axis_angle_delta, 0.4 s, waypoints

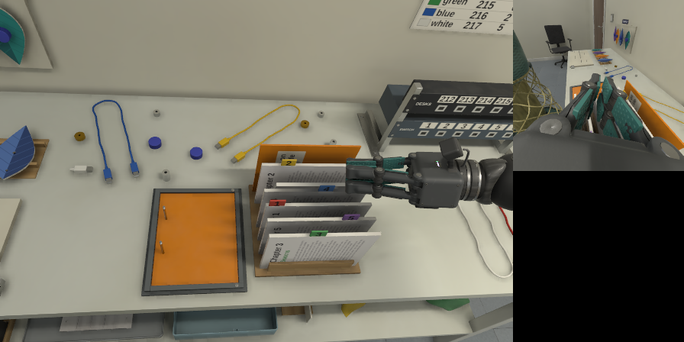R 707 -33 1072, -44 86 -27, 89 37 -27, 7. Camera 306 -67 1522, 53 29 -80, 60 -79 11

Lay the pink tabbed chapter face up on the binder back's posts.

position: 4.7 -3.0 -1.6; rotation: 0.07 -0.92 0.39 16.3; gripper: 0.9
